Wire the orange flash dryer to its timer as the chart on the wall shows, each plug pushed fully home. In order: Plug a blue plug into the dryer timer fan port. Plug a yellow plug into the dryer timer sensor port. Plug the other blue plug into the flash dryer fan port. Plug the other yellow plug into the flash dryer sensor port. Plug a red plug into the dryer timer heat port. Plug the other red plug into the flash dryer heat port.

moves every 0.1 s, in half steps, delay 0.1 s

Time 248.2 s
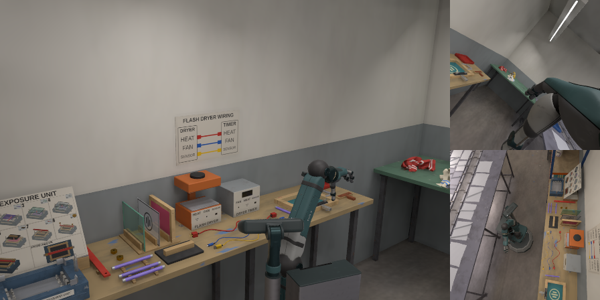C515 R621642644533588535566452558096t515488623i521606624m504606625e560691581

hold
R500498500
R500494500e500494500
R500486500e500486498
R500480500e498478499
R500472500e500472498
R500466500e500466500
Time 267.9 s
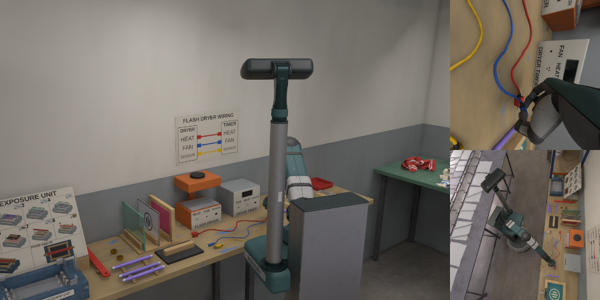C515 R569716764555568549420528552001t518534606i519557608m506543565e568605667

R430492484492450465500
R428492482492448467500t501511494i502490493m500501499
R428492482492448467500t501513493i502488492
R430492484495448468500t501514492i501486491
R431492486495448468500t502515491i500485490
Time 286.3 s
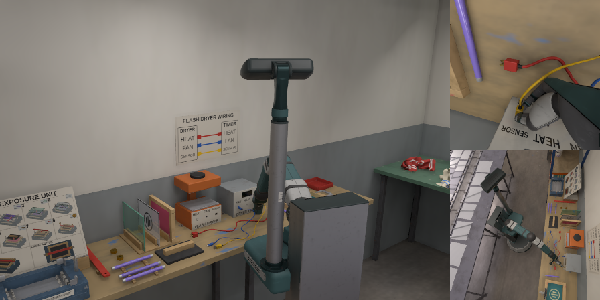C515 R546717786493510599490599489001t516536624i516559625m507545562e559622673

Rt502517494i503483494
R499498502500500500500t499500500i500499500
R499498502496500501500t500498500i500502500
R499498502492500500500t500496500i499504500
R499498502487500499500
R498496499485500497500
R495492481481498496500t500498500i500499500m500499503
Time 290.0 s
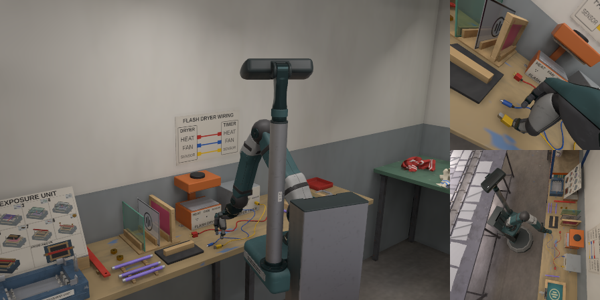C515 R496714685491600495451500587015t515525624i516568625m506543574e539582636

R500500500
R500504500
R501522496
R501538494
R499546494
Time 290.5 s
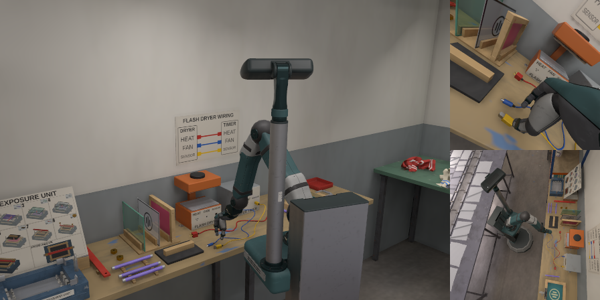C515 R496716685491599495451500587015t515525624i516568625m506543574e538583637

R499544496
R500534498500500500500t501504499i500497499m500500499
R500524498t500502500i499498500m500501500
R500514498t500504500i500497500
Rt501508499i501494499m500500497
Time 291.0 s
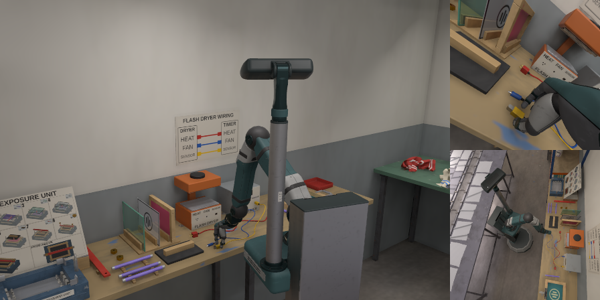C515 R496726684491599495450500587012t515528624i515566625m506543574e534590643

Rt500499500i500501500m500500501
Rt500502500i500498500m500499500
Rt499501501i499499501m500500502
Rt500502501
Rt500503500i500497500
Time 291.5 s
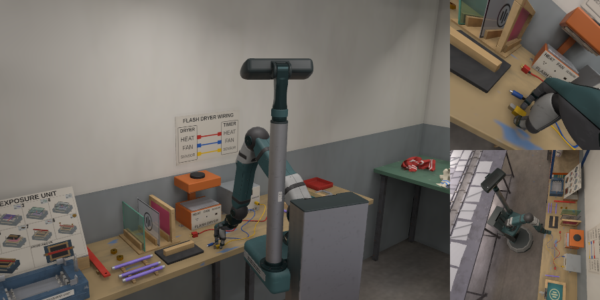C515 R496727684491599495450500587007t515532624i515563625m507543574e534590643

Rt500505500i500496500
Ri501496500
Rt500501500i500499500
Rt501505498i501495498m500500499
Rt501510496i501490496m500500497
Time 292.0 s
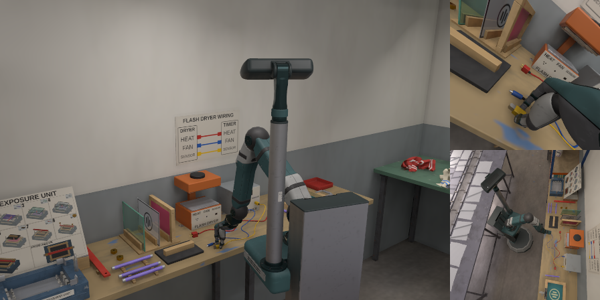C515 R496727684491599495450500587004t515534625i516561626m507544574e534590643

Rt501512496i502488496
R500496500m500500497
R500478500t501512496m500500497
R504460501m500500497
R526456506503498495500m500500497
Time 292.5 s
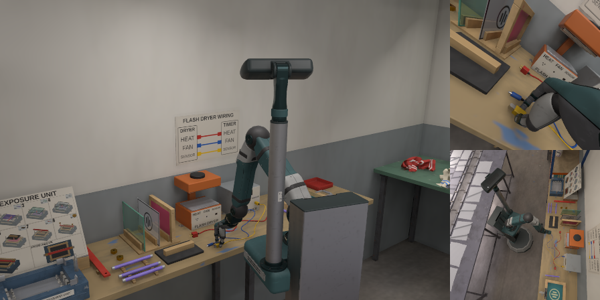C515 R496725684491599495450500587002t515535624i516560625m507544570e534589642

R546470512506494490500
R544502512506494490500m500500497
R533530509503498493500
R518540506501500496500
R507532503i502488496m500500497
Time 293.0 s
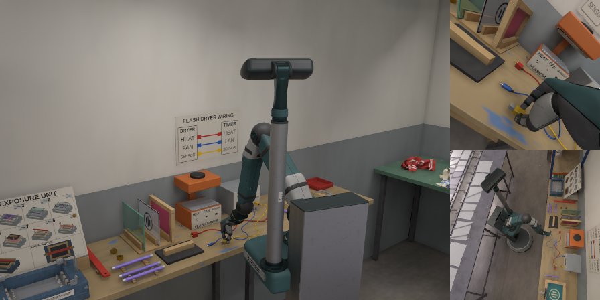C515 R504722686497600498448500585002t515535624i516560625m507544566e539586642

R502518500
R500506500
Rm500501499
hold
Rt501509497i501491497
Rt500503499i500497499
R500498500t500499500i500501500m500499500
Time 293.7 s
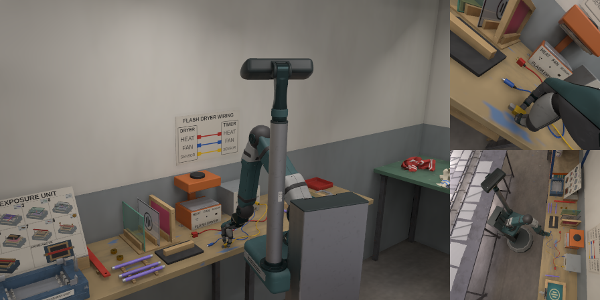C515 R505726686497600498448500585002t515535624i516560625m507545563e538589644

R500498500500500498500t500497500i500503500
R500498500497500497500t500497500i500503500
R500498502495500497500
R500496502493500496500t500498500m500500502
R500482502493500496500t500498500m500500506
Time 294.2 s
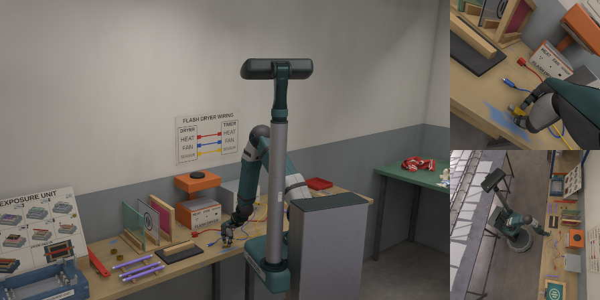C515 R505726686499600496448503585007t515531624i516563625m507544563e538588644

R502466501493502496500t500498500i499501500m500499508
R518450508494510499500
R539444515493522504500t500498500i499502500m499500505
R565444522492534508500m499500502
R583448528493544512500t500498500i500502500m500500502
